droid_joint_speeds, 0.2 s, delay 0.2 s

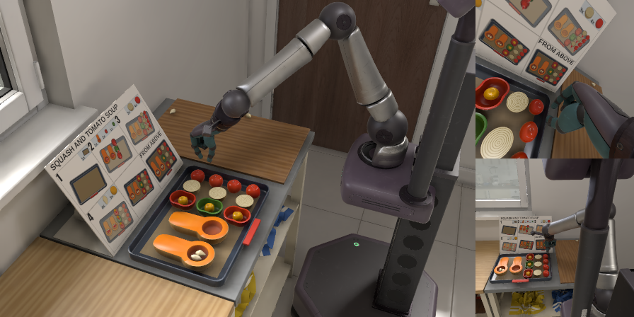R joints 1 33 40 97 -63 47 83, 554 214 91, -7 2 -100, 98 -20 -7, 8, tips 15 30 125, 15 63 126, 6 44 74, -10 40 66, -21 40 59. Torso joints 556. Base. Camera 33 1331 1080, 27 -73 -63, -93 -36 1

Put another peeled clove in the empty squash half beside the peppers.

[0.00, -0.03, -0.30, -0.06, 0.18, 0.36, 0.59, 0.92, 0.000, 0.000, 0.000, 0.000, 0.000, 0.000, 0.000, 0.000, 0.000, 0.000, 0.000, 0.000, 0.000, 0.000, 0.000, 0.000, 0.000, 0.000, 0.00]
